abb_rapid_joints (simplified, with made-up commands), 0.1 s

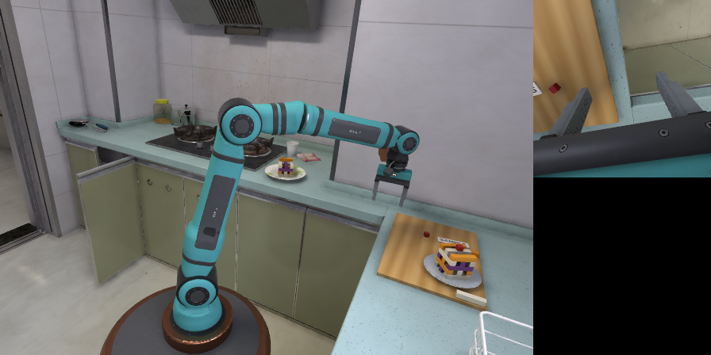R joints 54 8 92 0 80 -55, 458 -552 516, 0 1 -100, -2 100 1, 83. Base. Camera -697 -561 1030, 85 36 -39, 41 -91 6
MoveAbsJ [54.4,8.5,92.3,0.5,79.5,-55.4], v10, fine, tool0;
g_MoveTo 82.8;
Set_base [0.0,0.0,0.0];

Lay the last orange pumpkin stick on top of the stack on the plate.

MoveAbsJ [59.0,15.4,83.5,0.0,81.3,-59.7], v400, fine, tool0;
Set_base [-0.1,0.0,0.0];
